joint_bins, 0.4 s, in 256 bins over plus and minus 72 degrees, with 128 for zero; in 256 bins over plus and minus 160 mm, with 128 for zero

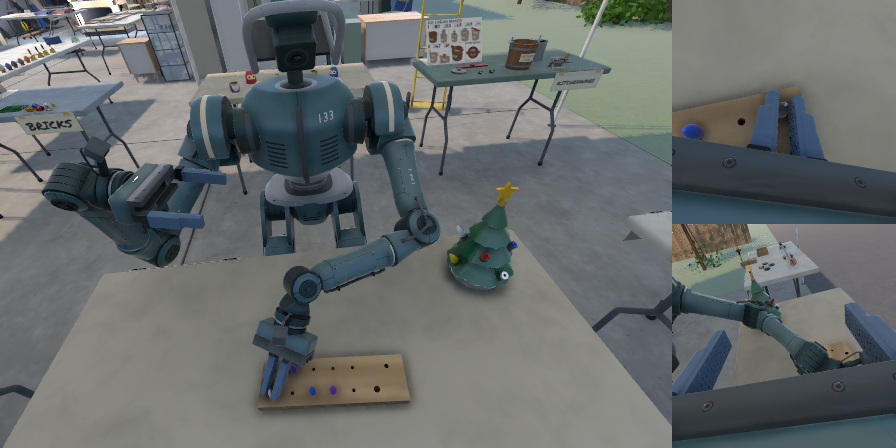R joints 40 29 8 116 -70 88 -25, 401 -155 370, 12 98 -14, 99 -12 3, 110. L joints 57 6 -73 80 -154 59 45, 573 -105 36, 61 -38 -69, -51 -86 3, 12. Torso joints 311. Base. Camera 828 15 659, -75 6 -66, 11 99 -4

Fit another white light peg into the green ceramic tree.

128 128 128 128 128 128 128 255 133 128 131 133 133 135 127 0 128 128 128 128
